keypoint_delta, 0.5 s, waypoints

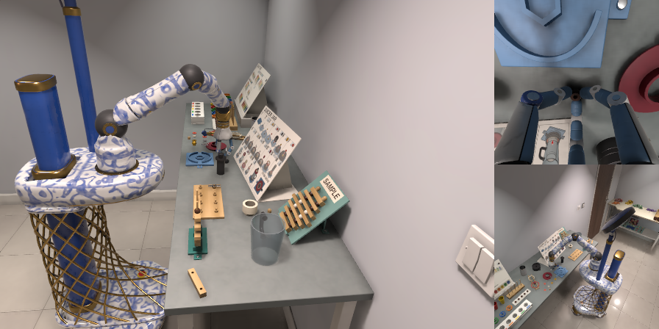R -85 688 1466, 1 100 -1, 36 1 93, 14, tips 0 -17 145, 12 7 144, -12 7 144. Base. Camera 701, 2 45 89, 100 -5 0

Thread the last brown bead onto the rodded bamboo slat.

R497423465502499513492499488t500504499i494497497m505498497 B500500500
